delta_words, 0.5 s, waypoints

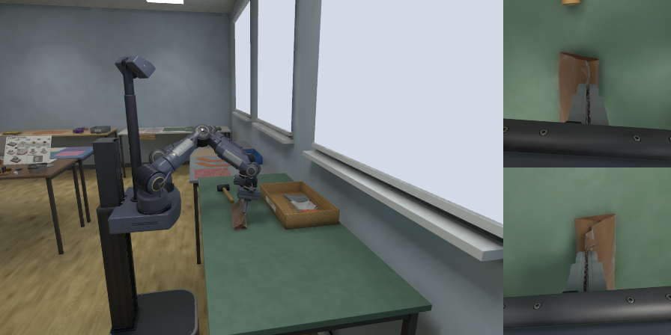R -32 607 1456, -18 98 -3, -97 -18 -14, 2. L -62 607 1677, -17 98 -3, 98 17 14, 2. Base. Camera 688, 0 25 97, 100 0 0

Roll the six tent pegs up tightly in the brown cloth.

R right 6 down 5 away 1 tipleft 2 close 2 L right 5 down 6 tipleft 2 close 2 B500500500
